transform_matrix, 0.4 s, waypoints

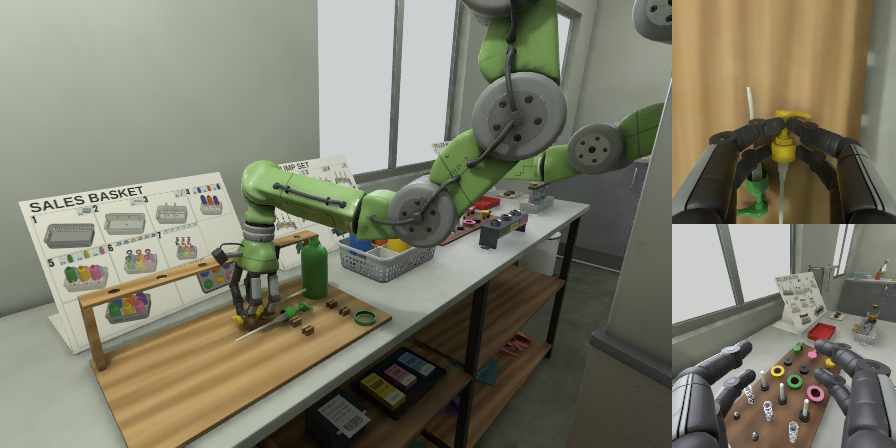R 651 -281 1063, 80 -55 -25, -57 -82 0, 68, tips 19 -42 147, 18 42 147, -18 42 147, -18 -42 147. L 368 476 885, -6 18 -98, 95 31 0, 0, tips 18 10 143, 18 -7 142, -18 -20 146, -18 20 146. Base. Camera -284 589 1276, 86 -40 -31, -42 -91 0
right matrix: 0.203 -0.566 0.799 0.651 -0.140 -0.824 -0.549 -0.281 0.969 0.000 -0.246 1.063; gripper: 0.068; thumb: 0.019 -0.042 0.147; index: 0.018 0.042 0.147; middle: -0.018 0.042 0.147; ring: -0.018 -0.042 0.147
left matrix: -0.300 0.952 -0.058 0.368 0.935 0.306 0.178 0.476 0.187 -0.001 -0.982 0.885; gripper: 0.000; thumb: 0.018 0.010 0.143; index: 0.018 -0.007 0.142; middle: -0.018 -0.020 0.146; ring: -0.018 0.020 0.146
base: 0.000 0.000 0.000

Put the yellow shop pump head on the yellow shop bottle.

right matrix: 0.203 -0.566 0.799 0.651 -0.140 -0.824 -0.548 -0.281 0.969 -0.001 -0.246 1.063; thumb: 0.019 -0.042 0.146; middle: -0.018 0.043 0.147
left matrix: -0.185 0.965 -0.188 0.358 0.905 0.242 0.349 0.450 0.382 -0.106 -0.918 0.935; gripper: 0.022; thumb: 0.018 0.019 0.147; index: 0.018 -0.020 0.147; middle: -0.018 -0.019 0.147; ring: -0.018 0.019 0.147
